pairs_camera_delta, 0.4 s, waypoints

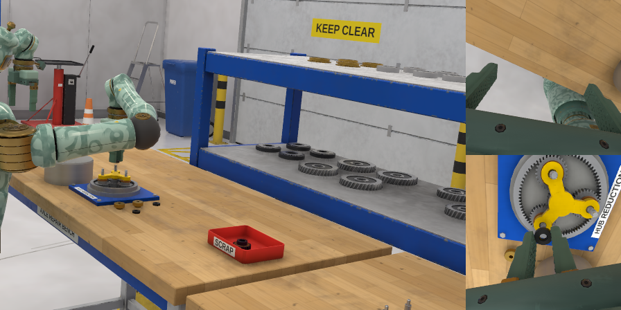R -350 9 2025, -9 98 20, -51 12 -85, 20. L -709 -168 2269, -9 98 20, 76 20 -62, 110. Base. Camera 537, 9 -98 -19

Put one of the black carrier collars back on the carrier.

R: position x=+0 y=+17 z=+3 rotation rx=+0.1 ry=+0.0 rz=-0.1 grip=-20 | L: position x=+0 y=+0 z=+0 | base forward=+0 left=+0 turn_left=+0.0
